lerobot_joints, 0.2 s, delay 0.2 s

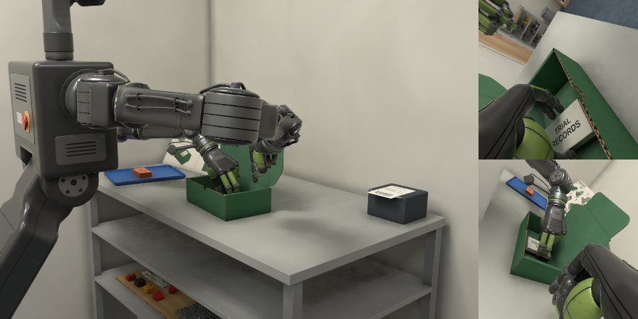R joints 88 73 -97 111 127 -40 -54, 431 -205 138, 9 26 -96, 33 90 28, 0, tips 21 44 80, 18 47 124, 6 43 74, -10 41 67, -22 39 60. L joints 59 33 -72 98 76 -51 -40, 479 9 38, 27 -8 -96, 3 100 -8, 55, tips 15 -11 124, 24 -83 126, 6 -80 125, -10 -43 56, -22 -42 51. Torso joints 433. Base. Camera -295 -1203 442, 55 81 -20, 83 -56 0
{"right_j1.pos": 87.5, "right_j2.pos": 73.2, "right_j3.pos": -97.5, "right_j4.pos": 111.1, "right_j5.pos": 126.6, "right_j6.pos": -39.9, "right_j7.pos": -53.8, "right_grip.pos": 0, "right_thumb_x.pos": 21.1, "right_thumb_y.pos": 44.2, "right_thumb_z.pos": 80.1, "right_index_x.pos": 17.7, "right_index_y.pos": 47.0, "right_index_z.pos": 124.3, "right_middle_x.pos": 5.9, "right_middle_y.pos": 43.5, "right_middle_z.pos": 74.1, "right_ring_x.pos": -9.8, "right_ring_y.pos": 40.7, "right_ring_z.pos": 66.5, "right_little_x.pos": -22.4, "right_little_y.pos": 39.1, "right_little_z.pos": 59.6, "left_j1.pos": 58.6, "left_j2.pos": 32.6, "left_j3.pos": -71.6, "left_j4.pos": 97.8, "left_j5.pos": 76.1, "left_j6.pos": -51.1, "left_j7.pos": -40.1, "left_grip.pos": 58, "left_thumb_x.pos": 14.7, "left_thumb_y.pos": -10.8, "left_thumb_z.pos": 124.4, "left_index_x.pos": 24.1, "left_index_y.pos": -82.7, "left_index_z.pos": 125.9, "left_middle_x.pos": 6.3, "left_middle_y.pos": -79.7, "left_middle_z.pos": 124.9, "left_ring_x.pos": -10.0, "left_ring_y.pos": -42.9, "left_ring_z.pos": 55.9, "left_little_x.pos": -21.9, "left_little_y.pos": -42.0, "left_little_z.pos": 50.8, "t1.pos": 433.4, "forward.pos": 0.0, "left.pos": 0.0, "turn_left.pos": 0.0}

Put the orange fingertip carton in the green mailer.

{"right_j1.pos": 87.5, "right_j2.pos": 73.2, "right_j3.pos": -97.5, "right_j4.pos": 111.1, "right_j5.pos": 126.6, "right_j6.pos": -39.9, "right_j7.pos": -53.8, "right_grip.pos": 0, "right_thumb_x.pos": 21.1, "right_thumb_y.pos": 44.4, "right_thumb_z.pos": 80.2, "right_index_x.pos": 17.5, "right_index_y.pos": 47.3, "right_index_z.pos": 124.5, "right_middle_x.pos": 5.9, "right_middle_y.pos": 43.5, "right_middle_z.pos": 74.1, "right_ring_x.pos": -10.0, "right_ring_y.pos": 40.2, "right_ring_z.pos": 66.8, "right_little_x.pos": -22.4, "right_little_y.pos": 38.8, "right_little_z.pos": 60.1, "left_j1.pos": 58.7, "left_j2.pos": 32.6, "left_j3.pos": -71.6, "left_j4.pos": 97.7, "left_j5.pos": 76.1, "left_j6.pos": -51.1, "left_j7.pos": -40.1, "left_grip.pos": 72, "left_thumb_x.pos": 14.7, "left_thumb_y.pos": -4.3, "left_thumb_z.pos": 124.4, "left_index_x.pos": 24.1, "left_index_y.pos": -88.8, "left_index_z.pos": 125.9, "left_middle_x.pos": 6.3, "left_middle_y.pos": -89.6, "left_middle_z.pos": 125.8, "left_ring_x.pos": -9.9, "left_ring_y.pos": -40.8, "left_ring_z.pos": 63.7, "left_little_x.pos": -21.5, "left_little_y.pos": -40.0, "left_little_z.pos": 56.8, "t1.pos": 433.4, "forward.pos": 0.1, "left.pos": 0.0, "turn_left.pos": 0.0}
